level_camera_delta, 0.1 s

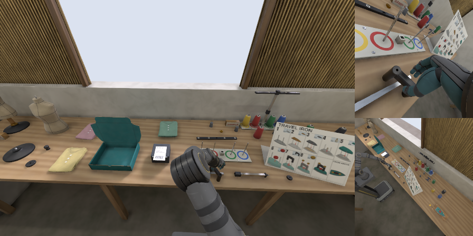R 236 723 469, 0 100 0, 91 0 42, 34, tips 12 16 104, 17 63 105, 3 63 105. Base. Camera 1575, 0 59 81, 100 0 0

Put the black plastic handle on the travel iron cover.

R500507500500500500501t500500500i500500500m500499501 B500500500
